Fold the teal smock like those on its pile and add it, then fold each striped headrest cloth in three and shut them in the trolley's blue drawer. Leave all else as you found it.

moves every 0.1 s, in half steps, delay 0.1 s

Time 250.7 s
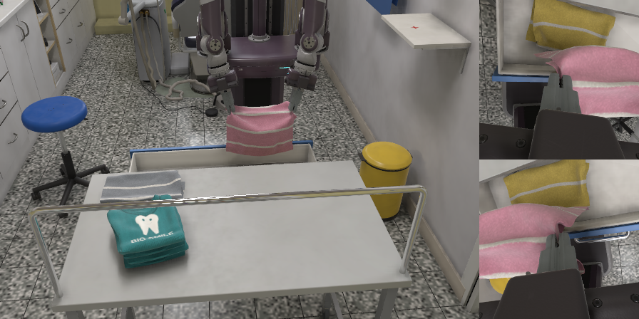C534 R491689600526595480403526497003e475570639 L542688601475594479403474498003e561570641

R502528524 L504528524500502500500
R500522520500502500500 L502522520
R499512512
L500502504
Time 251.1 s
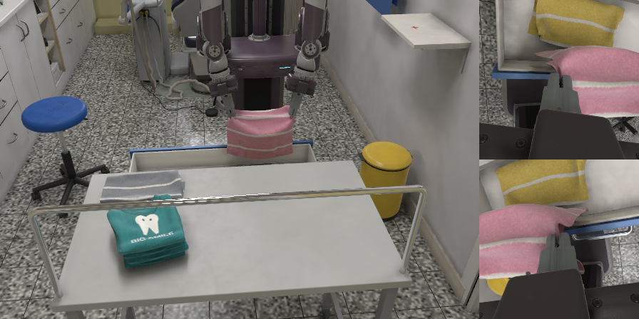C534 R491693603526594480403526498003e475574641 L543692604475594479403474498003e561574642

hold
hold
hold
hold
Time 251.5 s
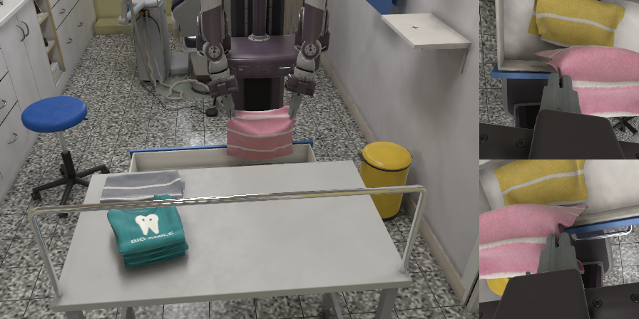C534 R491693603526595480403526498003e475574641 L543692604475594479403474498003e561574642

L500500502
hold
hold
hold
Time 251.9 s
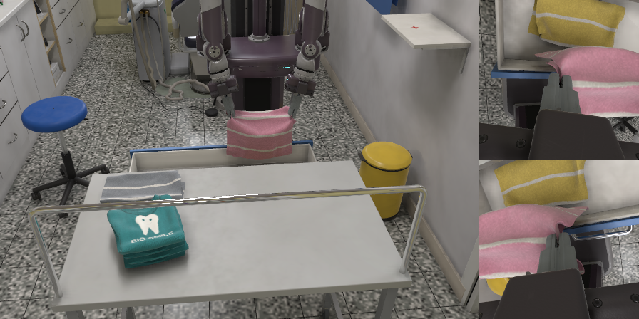C534 R491693603526595480403526498003e475574641 L543693604475594479403474498003e561574642

hold
hold
hold
hold
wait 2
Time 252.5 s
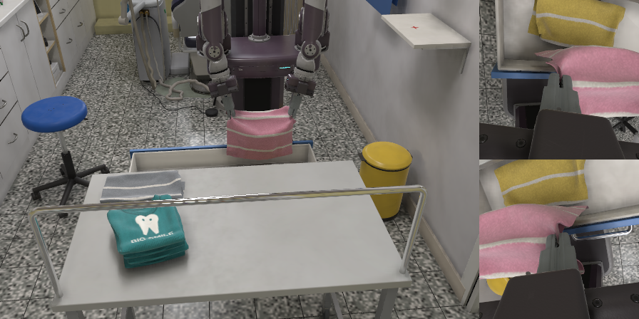C534 R491693603526595480403526498003e475574641 L543692604475594479403474498003e561574642

hold
hold
R502500500 L500500500
R504506494 L503506492
R507514487500502500500 L505514484500502500500
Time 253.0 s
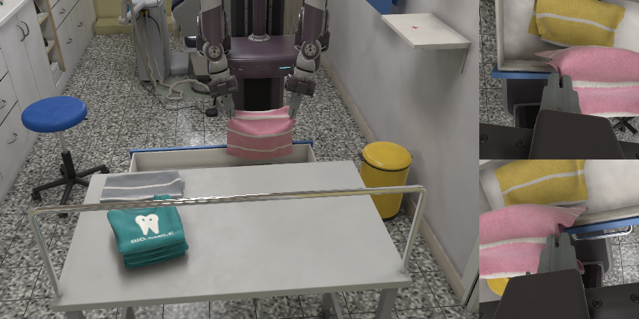C534 R491693603526595480403526498003e475575640 L543693603475594479403474498003e561575641

R508520481 L508520479
R508522479500502500500 L508522475498502500500
R506524480 L508524477
R505524482498502500500 L506526480
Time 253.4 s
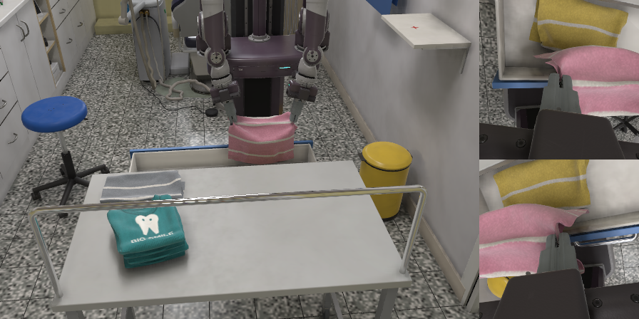C534 R493699598525595480403526500003e476580635 L544698598474594479403474500003e562580636

R503524482 L503524482
R503522482 L503522482
R501520482 L503520482
R501516482 L503516482
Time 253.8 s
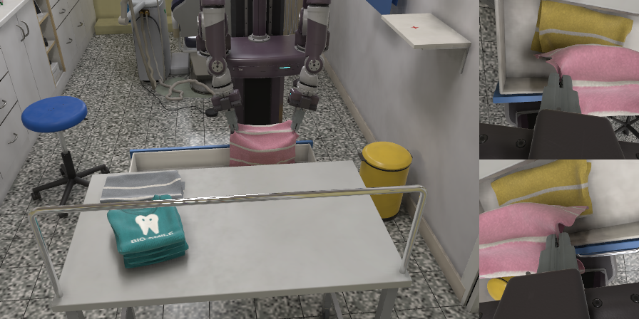C534 R494704593525595480403526500003e477585631 L545704594475594479403474500003e562585631

R501514482498500500500 L501514482498500500500
R501512482 L501512482
R501512484496500500500 L501514484498500500500
R501514484 L501514484
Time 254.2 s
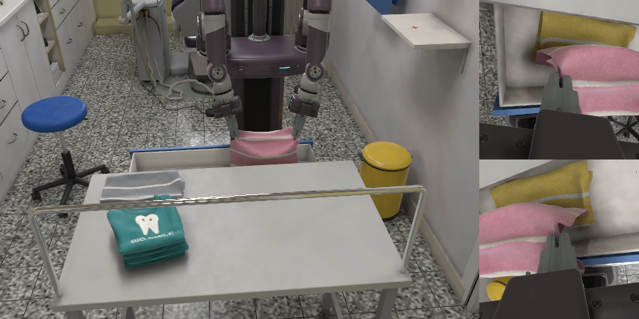C534 R494707590526594479403526500003e477589628 L545707590475594479403474500003e562589628

R501516484 L501516484498500500500
R501518484498502502500 L501518484
R501520484 L503522484498498500500
R501522484 L503522484
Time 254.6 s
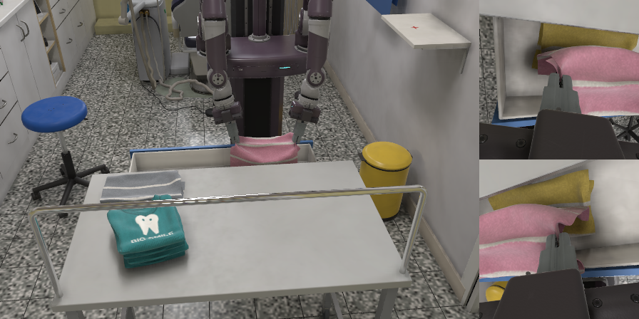C534 R495712585525594477403526500003e477593625 L546712585475594478403474500003e563594625

R501522484498500500500 L501522486498500500500
R501520486 L501520488
R501516490 L501518490498500500500
R501512492498500500500 L501514492
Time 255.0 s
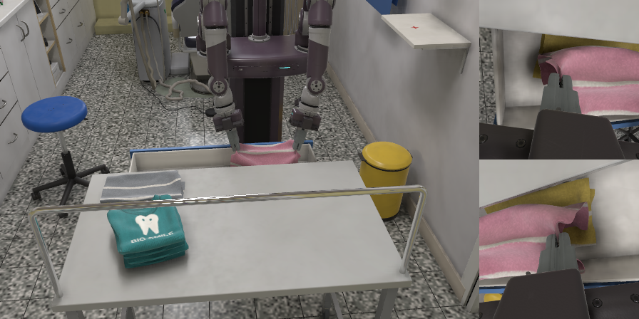C534 R495717582525594477403526500003e478598623 L546716582475594477403474500003e563599623

R500506496 L500506496498500500500
hold
hold
hold
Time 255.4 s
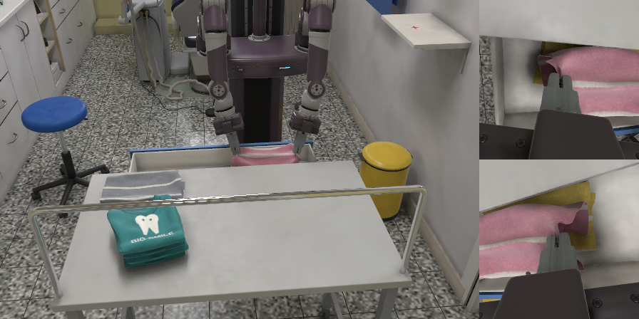C534 R495718582525594476403526499003e478600622 L546717582475594476403474500003e563600622

hold
hold
R498498500
hold
hold
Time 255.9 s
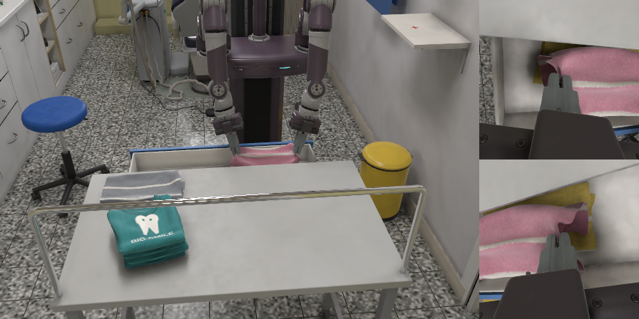C534 R495718581525594476403526499003e477600622 L546717582475594476403474500003e563600622

hold
R500506498498500500500 L500506500498498500500
R498512496498498500500 L500512498498496500500
R498518494498498500500 L500518498498496500500
R499522490498498500500e499522486 L498522498498496500500
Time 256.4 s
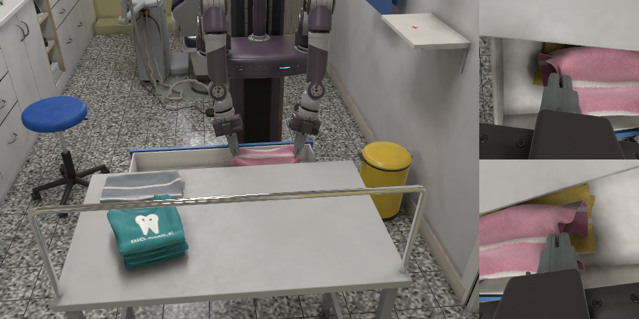C534 R495721580526594476403526498003e477602622 L546720581475594475403474498003e562603623

R497524488496498500500 L498524496496496500500
R497524488496496500500 L498524496496496500500
R499522490 L498522498496496500500
R499522492498498502500 L498524498498496500500
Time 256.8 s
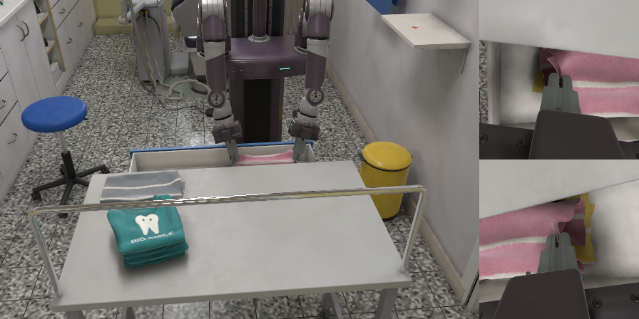C534 R494726577526593475404526496003e477608619 L546726580476593472403474496003e562609624

R498522494496498502500 L498522498498496500500
R500522496 L498522500496498498500
R500522494496500502500 L498522500496498498500
R500522496496500502500 L498522500496498498500
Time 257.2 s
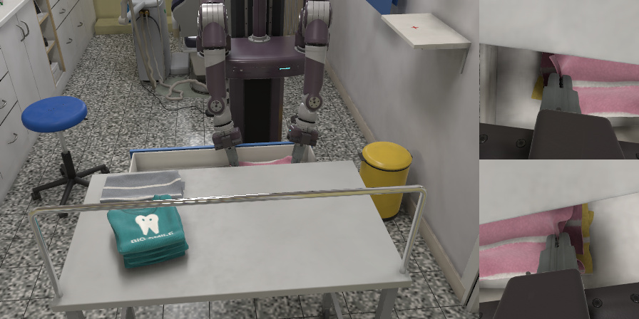C534 R494731576526593473403525494003e477614619 L545730579478593470403475494003e561615625

R500524496496500502500 L498522500496498500500
R500522496496498502500 L498522500496498500500
R500522498 L498522500496498498500
R500520498496500502500 L498520500496498498500
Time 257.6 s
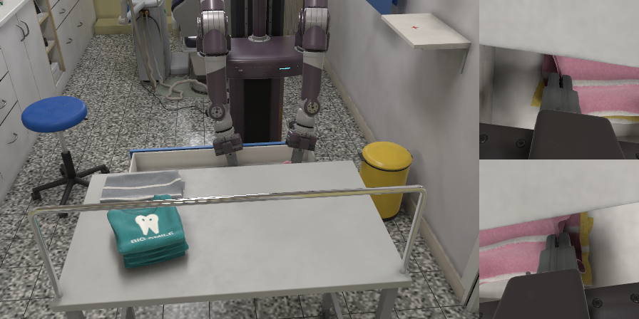C534 R494737575525592471403524493003e477620619 L545736579479592468403476493003e560621627

R500518498496500502500 L498518502496498498500
R500516498496500502500 L498516502496498498500
R500514498496498502500e502516498 L498514500496496498500e498514506
R500512500 L498512500
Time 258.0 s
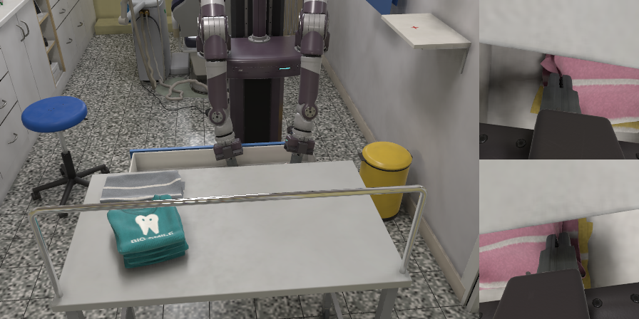C534 R494741574524592469403523492003e477624620 L544740578481592465403477492003e559625629

L500506502
L502500502498500500500
hold
L500498502
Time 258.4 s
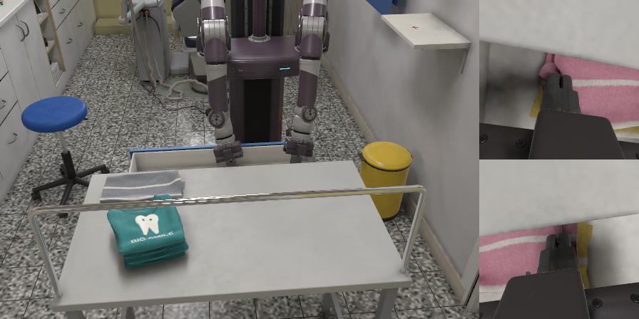C534 R494742574524592469403523491003e477625620 L544741578482591464403477492003e559626630

hold
R498498500498500500518 L502498502500500500518
R490492501 L510492503
R482488501500500500511e489488489 L520488504500500500513
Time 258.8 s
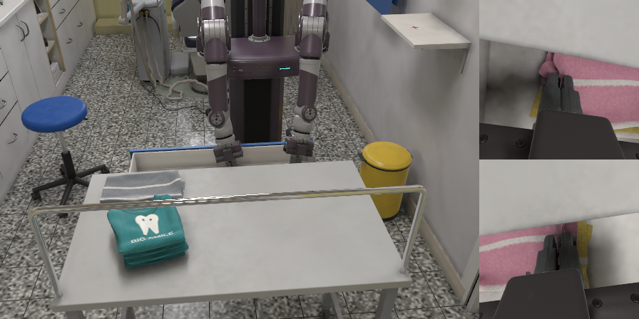C534 R494742574524592468403523491021e477625621 L544741578482591464403477492021e560626630

R480488498e489486483 L522490504
R484494499500500500511 L518494501500500500510
R488496501 L510496501
R492492501 L508492503
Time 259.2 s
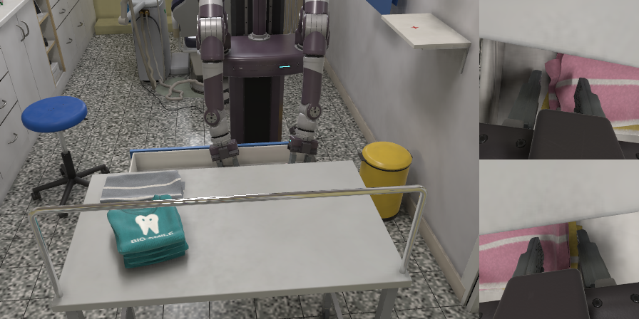C534 R490740573525592468403523491042e474623619 L548739579482592464403477492042e562624630

R496482504 L504482504
R500472506 L502472506
R499468508 L500468506
R499468508 L499468508
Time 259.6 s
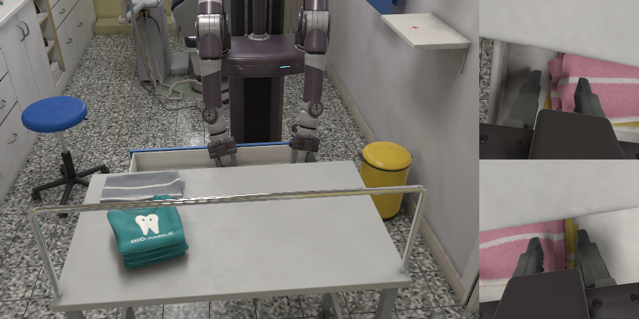C534 R489736574525592468403523491042e474618620 L549735579482592464403477492042e562620631

R500480506 L500480506
R502492502 L500492502
hold
hold
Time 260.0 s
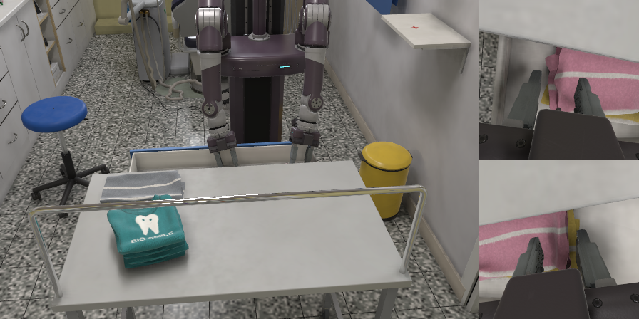C534 R489733575524592468403523491042e474616621 L549732580482592464403477492042e562617631

R498480504502500498500 L498482504502500502500
R494462505504500496500 L494462505504500504500
R492452505504500496500 L490452503504502504500
R490450501504498496500 L486450501504502504500
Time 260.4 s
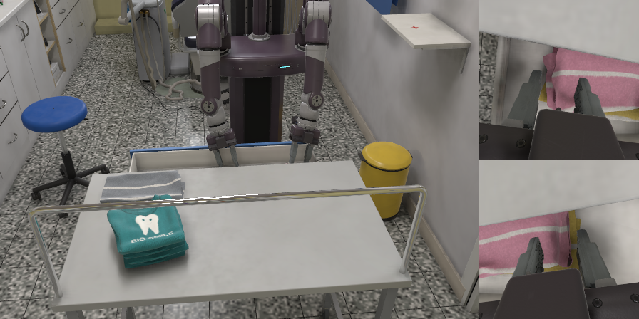C534 R488726575526592470403525492042e473609620 L548726580480592466403475492042e562610630

R488450497504498498500 L482452497504502504500
R485452489506498498500 L479452486506502502503
R482454476 L474454476
R479456466506500500500 L469456465506500500500
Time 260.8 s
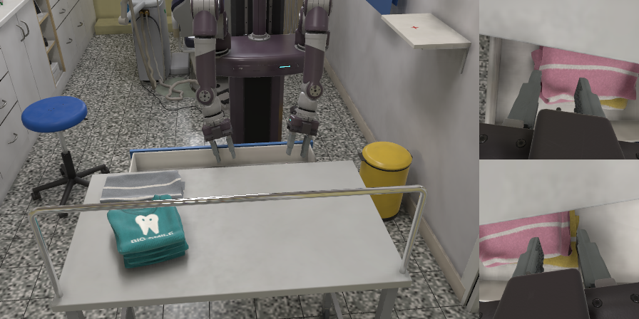C534 R485716572528592473404526491042e470599616 L543716578478592469404474492042e560600625

R475458458 L467460457506500500500
R476462454504498500500 L466464453504502500504
R479470456504498500500 L468472453504502500500
R479480458504498500500 L470480453
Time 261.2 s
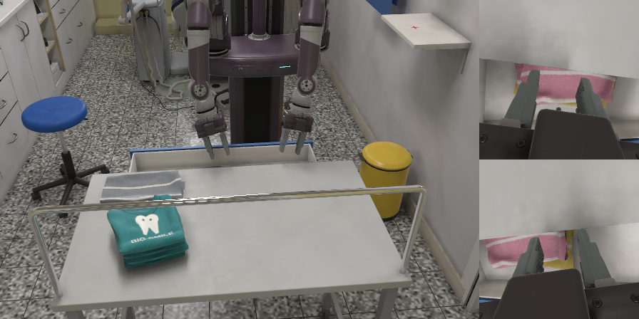C534 R480709564528593477404526491042e467593609 L537709569478594473404474491046e555593615

R479490460504500504500 L472488456502502498500
R479498460501500508500 L474492456500502496500
R479502458501500508500 L474496454500500494500
R481502458501500508500 L476498454501500492500
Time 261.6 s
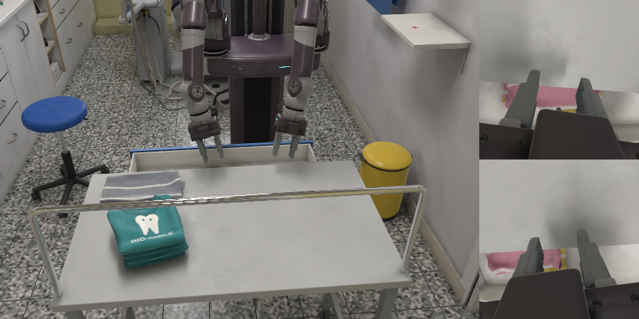C534 R475708554524595479403522492042e466595604 L530708559480595476403478492046e550595610

R481502460501500508500 L479498456501500492500
R483502464499500510500 L481500462501500492500
R486502471499498510500 L484500469503500492500
R490500475499498508500 L488500477502500494500
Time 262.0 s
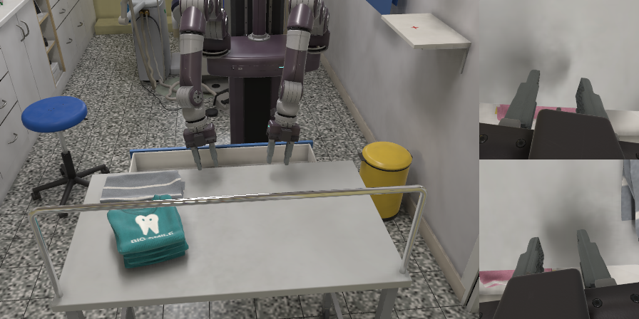C534 R471709546517597481402516491042e466598600 L526708551486597478402484492046e547601608

L495498488500500496500
R500498498500500502500
hold
hold
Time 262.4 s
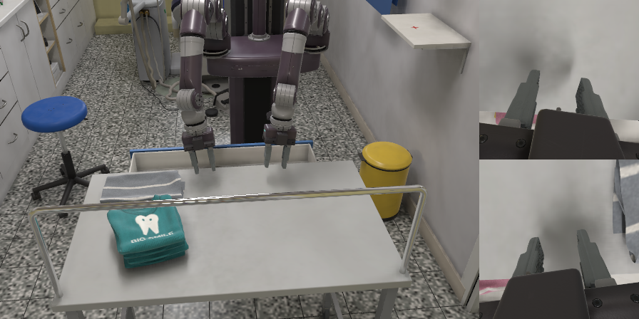C534 R470709544516597481401514491042e466600600 L526708549488597479401486492046e546602607

hold
L500498500
B500497500
B500489500
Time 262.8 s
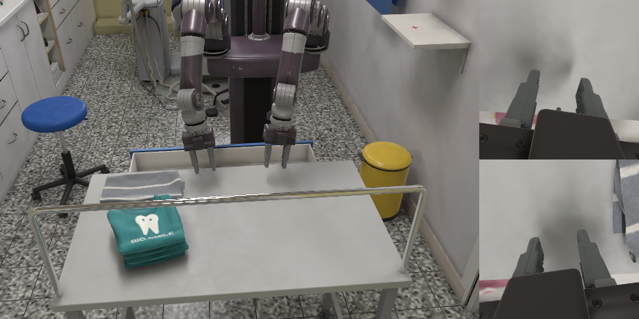C534 R470709544515597481401514491042e465600600 L525708548488597479401486492046e545603607

B500477500
B500465500
B500455500
B500447500
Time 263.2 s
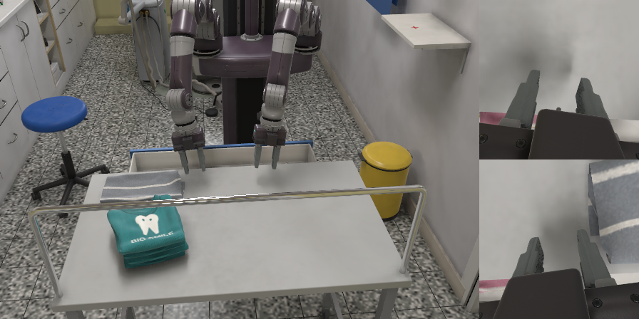C534 R454709542515597481401514491042e452600598 L509708547488597478401486492046e532603606

B500440500
R500498502 B500435500
B500433499
L500498502 B500434499
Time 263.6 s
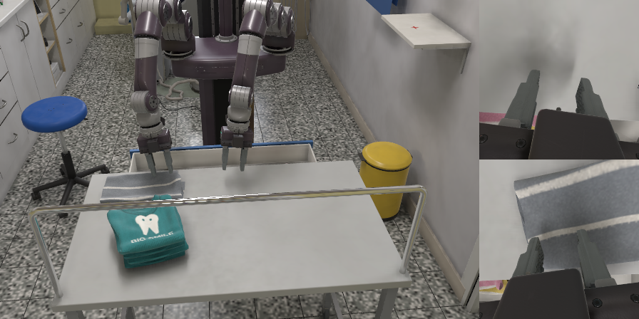C534 R429709540515597481401514491042e425600596 L485708545488597479401486492046e505603604

B500437500
B501443500
B501450500
B500459499
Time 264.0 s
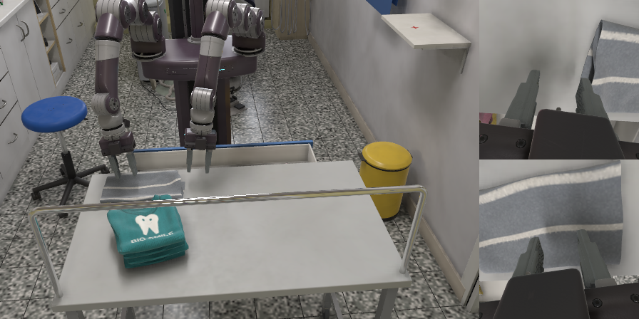C534 R404709538516597481401514491042e400599594 L460708542488597479401486492046e480603601

B500470500
B500482500
hold
hold
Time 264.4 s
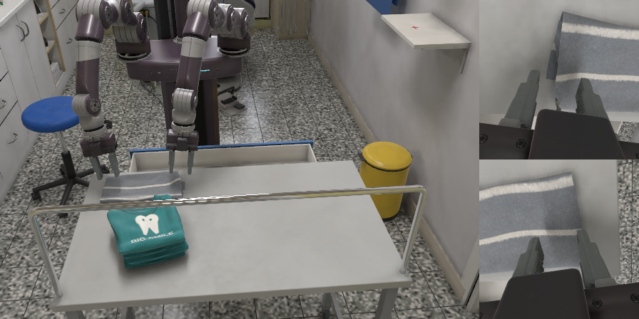C534 R395709537516597481401514491042e392599593 L451708542488597479401486492046e472602600

hold
hold
hold
hold
